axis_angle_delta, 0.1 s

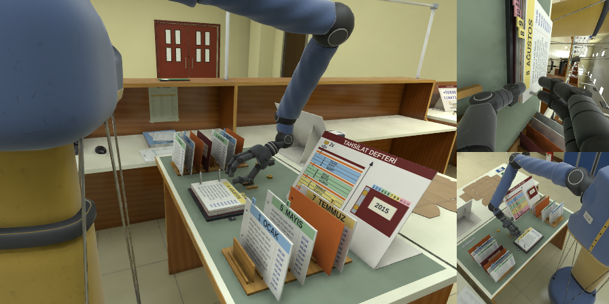R 370 -541 869, -24 83 -50, -14 48 87, 22, tips 0 -25 177, 15 19 178, -15 20 178. Base. Camera -664 -378 1333, 94 -12 -33, -12 -99 3

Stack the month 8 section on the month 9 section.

position: 0.1 -1.4 2.5; rotation: -0.95 -0.32 -0.01 9.2; gripper: 2.1; thumb: 0.0 0.2 0.0; index: 0.0 0.0 0.0; middle: 0.0 0.0 0.0
base: 0.0 0.0 0.0
